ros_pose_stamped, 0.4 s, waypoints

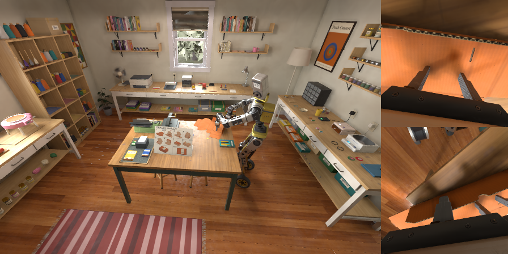R 377 -102 55, 8 16 -98, 3 99 16, 0. L 460 43 15, 1 0 -100, 2 100 0, 69. Base. Camera -3 1769 1234, 37 -74 -56, -89 -45 0
right_pose: {position: {x: 0.3766, y: -0.1020, z: 0.0545}, orientation: {x: 0.016, y: 0.996, z: 0.079, w: 0.039}}
right_gripper: {position: 0.0000}
left_pose: {position: {x: 0.4596, y: 0.0429, z: 0.0148}, orientation: {x: 0.012, y: 1.000, z: -0.001, w: 0.005}}
left_gripper: {position: 0.0694}
base: {forward: 0.0000, left: 0.0000, turn_left: 0.000}

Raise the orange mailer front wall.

right_pose: {position: {x: 0.3301, y: -0.1040, z: 0.0570}, orientation: {x: 0.017, y: 0.996, z: 0.080, w: 0.038}}
right_gripper: {position: 0.0021}
left_pose: {position: {x: 0.4560, y: 0.0448, z: 0.0049}, orientation: {x: 0.014, y: 1.000, z: -0.001, w: 0.001}}
left_gripper: {position: 0.0695}
base: {forward: -0.0001, left: 0.0000, turn_left: 0.000}
